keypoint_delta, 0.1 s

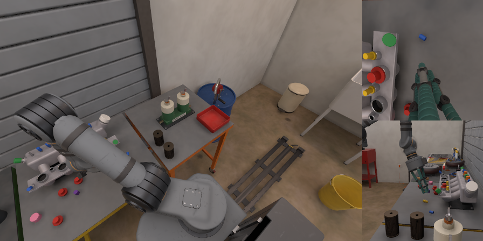R -364 773 388, -8 90 43, 99 10 -2, 15. Base. Camera 1710, 0 76 65, 100 0 0

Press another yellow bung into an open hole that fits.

R479495484511482532481478536 B500500500
